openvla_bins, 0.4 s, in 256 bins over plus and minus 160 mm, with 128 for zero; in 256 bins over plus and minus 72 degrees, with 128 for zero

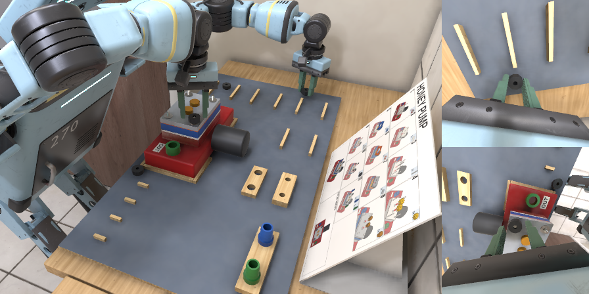R -65 -84 866, -1 78 62, -100 3 -6, 42. L 283 -190 1191, -1 78 62, -70 -45 56, 28. Base. Camera 626, 1 -78 -62

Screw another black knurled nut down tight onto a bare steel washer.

97 128 110 129 88 96 97 81 118 90 128 127 127 47 128 128 128
